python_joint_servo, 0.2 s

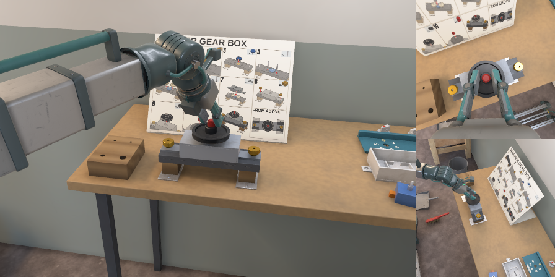R joints 34 96 84 84 12 -59 161, 703 -389 153, 59 -18 -79, -30 -95 0, 25. Torso joints 581. Camera -53 -495 507, 87 13 -47, 16 -99 2
arm.servo_j([0.588, 1.670, 0.084, 0.084, 0.201, -1.036, 2.808])
arm.gripper.move(0.025)
torso.move(0.581)

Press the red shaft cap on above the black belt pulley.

arm.servo_j([0.588, 1.670, 0.084, 0.084, 0.199, -1.038, 2.809])
arm.gripper.move(0.031)
